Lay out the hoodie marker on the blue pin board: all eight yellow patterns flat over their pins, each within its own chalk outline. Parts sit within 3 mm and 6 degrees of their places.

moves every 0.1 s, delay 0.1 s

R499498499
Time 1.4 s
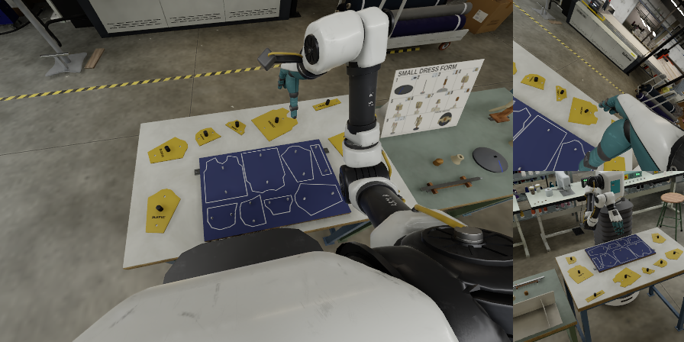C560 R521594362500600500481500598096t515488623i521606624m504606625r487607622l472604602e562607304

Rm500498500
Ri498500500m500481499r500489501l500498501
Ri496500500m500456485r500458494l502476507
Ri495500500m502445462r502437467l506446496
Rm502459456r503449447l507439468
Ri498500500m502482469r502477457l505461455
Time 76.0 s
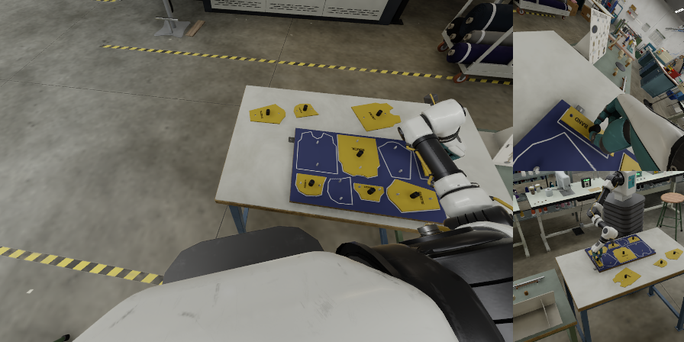C560 R650646348504600499599496489004t516533624i516560625m507545563r490543556l478541551e604598271

R499503499
R499503499
R499504499
R499504499
R499503500
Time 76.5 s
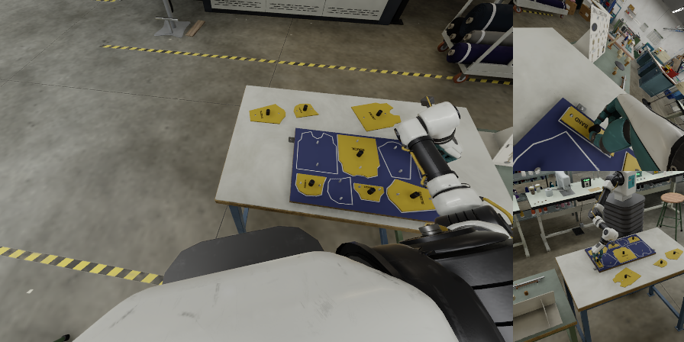C560 R650649347504600499599496489004t516533624i516560625m507545563r490543556l478541551e603599271

R499503500
hold
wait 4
Rt500504499i500496499
R499497499t500499500i500499500
Rt500498500i500502500
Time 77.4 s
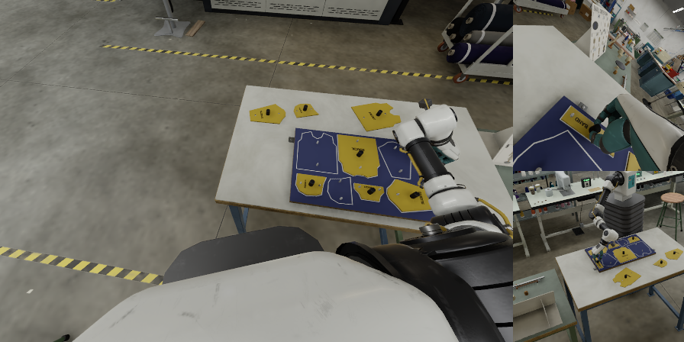C560 R650650348504600499599496489005t516533624i516561626m507545563r490543556l478541551e602600271

R499496500t500496500i500504500
R499495500t500493500i500508500m500500502r500499502l500499502
R499493500t500494500m500500504r500497503l500499504
R499490499i500504500m500499504r500498506l500499503
R496487501500499500500i499500500m499500506r500499504l501499505
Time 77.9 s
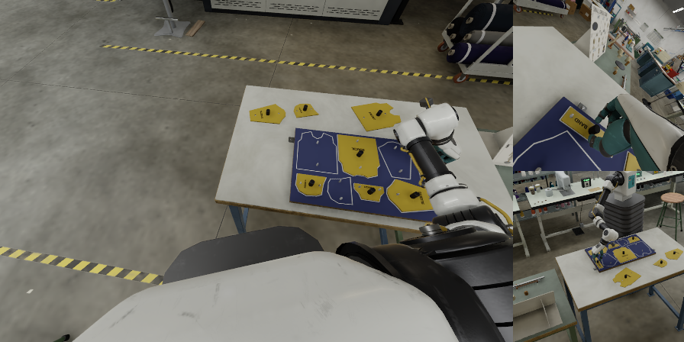C560 R650649348504600499599495489016t516526624i516569626m507545566r490541558l478540554e603599271

R479485508500492500500m499500506l501499504
R460486516500485500500m500500502r500500502l501499504
R447491522500480500500m500500502r500500502l500500502
R441496526500477500500m500500502r500500502
R439498527500476500500r500500502l500500501
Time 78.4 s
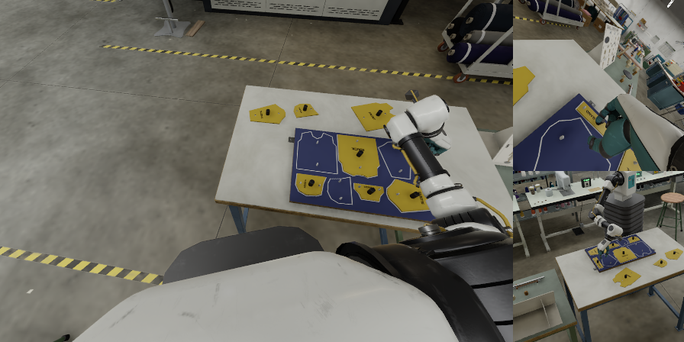C560 R633643355505600500599495513016t515525624i515568626m506544571r490540563l478539559e597605271

R441498527500477500500m500500502r500500502
R441499526500477500500m500500502r500500502
R440499526501476501500
R440499526501476501500
R441499526500477500500
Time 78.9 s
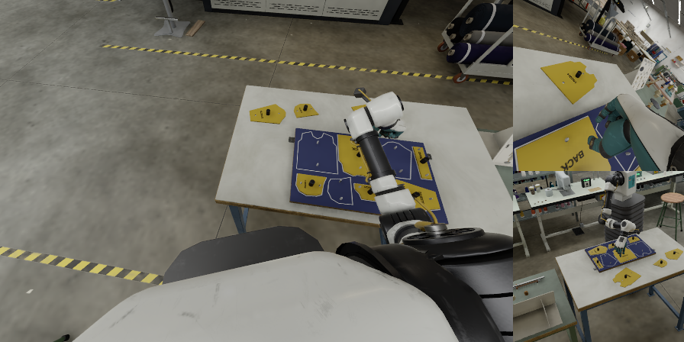C560 R601643370504600502584495554016t515525624i515568626m506544574r490540566l478539560e576618278

R441499526500477500500
R441499526500477500500
R440498526500476500500
R440498526500476500500
R442498525501477501500
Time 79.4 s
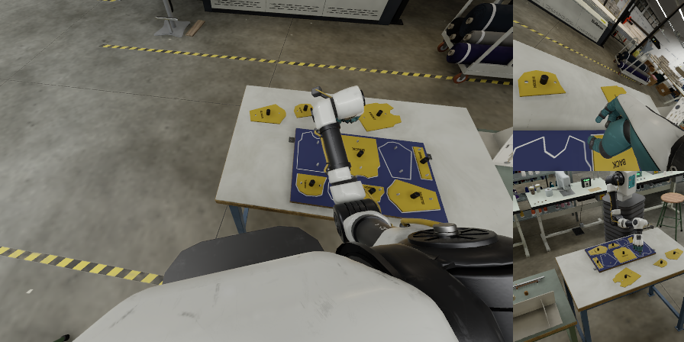C560 R570643385503600503554496584016t515525624i515568626m506544574r490540566l478539560e553621287

R441499525501477501500
R441499525500477500500
R440498526500476500500
R441498526500476501500
R441498525501477501500
